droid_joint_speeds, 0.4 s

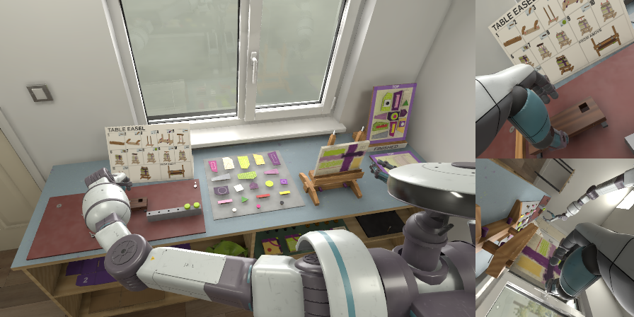R joints 116 70 -131 93 -147 -56 129, 724 -337 220, 87 49 3, -49 87 -1, 30, tips 21 33 153, 30 83 155, 6 83 154. L joints 69 68 -45 49 93 -47 -25, 730 838 102, 1 -2 -100, -99 -11 -1, 73, tips 21 -11 153, 34 -104 155, 9 -105 155. Torso joints 478. Base. Camera -179 419 1112, 74 -8 -67, -9 -100 2

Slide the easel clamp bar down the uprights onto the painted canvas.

[0.00, 0.00, 0.00, 0.00, 0.00, 0.00, 0.00, 0.75, 0.000, 0.000, 0.000, 0.000, 0.000, 0.000, 0.000, 0.000, 0.000, -0.02, -0.09, 0.03, -0.17, 0.02, 0.02, -0.17, 0.38, 0.000, 0.000, 0.000, 0.000, 0.000, 0.000, 0.000, 0.000, 0.000, 0.000, 0.000, 0.000, 0.000]
